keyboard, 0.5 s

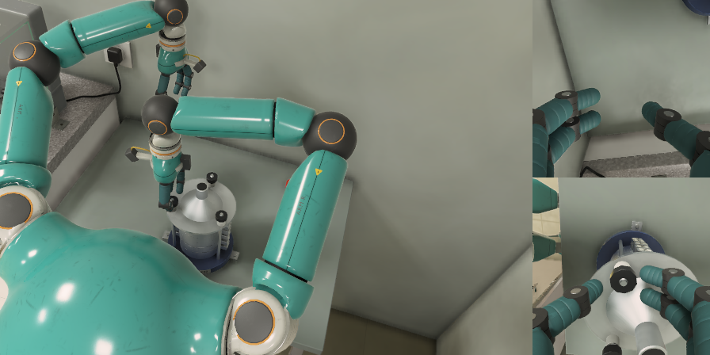R -111 782 625, 4 100 2, 9 -2 100, 33, tips 0 -25 145, 12 25 147, -12 25 147. L -143 735 909, 0 100 0, -44 0 -90, 37, tips 0 28 146, 12 -27 146, -12 -26 146. Base. Camera 999, 9 74 67, 99 -12 0

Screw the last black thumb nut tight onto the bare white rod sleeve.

R> d2 w1 k2 q59 l1 x1
